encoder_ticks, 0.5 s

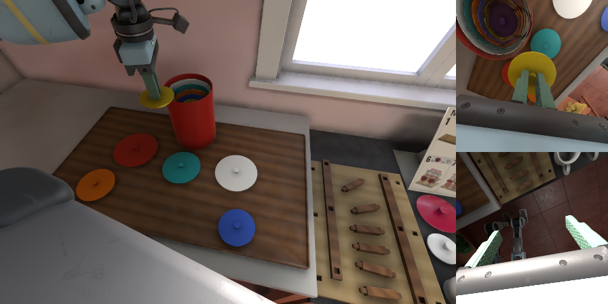R joints 20 118 33 136 123 -83 54, 328 -302 317, 0 0 -100, 1 -100 0, 110. L joints 133 61 -92 102 -82 97 -19, 504 351 253, -1 0 -100, -86 -50 1, 14. Torso joints 356. Base. Head 24 52. Camera 200 31 544, 56 25 -79, 41 -91 0
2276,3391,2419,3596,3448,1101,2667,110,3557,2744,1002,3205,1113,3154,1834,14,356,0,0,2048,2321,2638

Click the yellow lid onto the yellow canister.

2274,3390,2418,3598,3447,1103,2667,110,3530,2560,996,2906,1087,3138,1715,9,357,0,0,2048,2321,2637
